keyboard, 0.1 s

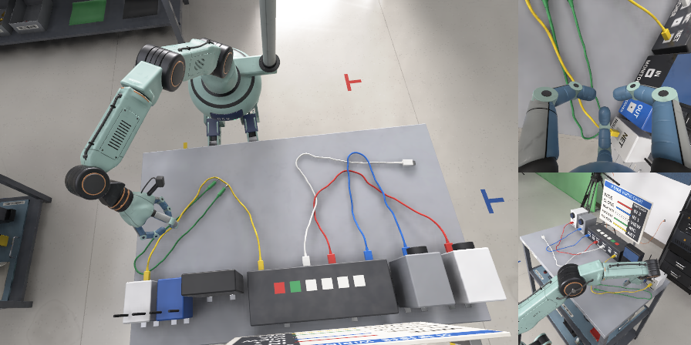R -304 849 206, 49 85 -20, 13 -29 -95, 28, tips 0 -22 133, 19 11 133, -19 11 132. Base. Camera 948, -6 92 39, 100 7 0

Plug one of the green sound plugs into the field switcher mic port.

> d10 f2 w9 q6
